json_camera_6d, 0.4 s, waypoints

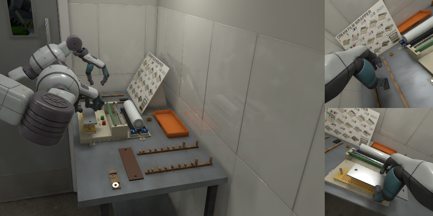R -342 17 1342, -11 82 56, 96 -6 29, 29, tips 24 24 136, 25 92 137, 9 56 79. L -379 -152 1694, -6 92 38, -96 6 -29, 40, tips 22 -28 153, 34 -88 154, 9 -88 154. Base. Camera 1476, 5 -92 -39
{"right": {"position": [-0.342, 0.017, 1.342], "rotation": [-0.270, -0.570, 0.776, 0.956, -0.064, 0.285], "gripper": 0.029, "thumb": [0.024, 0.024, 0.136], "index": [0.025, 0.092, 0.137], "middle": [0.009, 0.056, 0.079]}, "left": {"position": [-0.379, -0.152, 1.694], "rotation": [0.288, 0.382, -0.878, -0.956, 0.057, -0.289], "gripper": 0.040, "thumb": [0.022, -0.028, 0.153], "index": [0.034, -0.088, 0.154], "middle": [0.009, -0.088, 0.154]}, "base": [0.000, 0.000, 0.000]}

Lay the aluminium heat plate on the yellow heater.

{"right": {"position": [-0.359, -0.006, 1.395], "rotation": [-0.270, -0.571, 0.775, 0.957, -0.068, 0.284], "gripper": 0.014, "thumb": [0.025, 0.044, 0.129], "index": [0.027, 0.074, 0.130], "middle": [0.009, 0.056, 0.079]}, "left": {"position": [-0.379, -0.153, 1.694], "rotation": [0.288, 0.381, -0.879, -0.956, 0.059, -0.288], "gripper": 0.040, "thumb": [0.022, -0.029, 0.153], "index": [0.034, -0.087, 0.154], "middle": [0.009, -0.088, 0.154]}, "base": [0.000, 0.000, 0.000]}
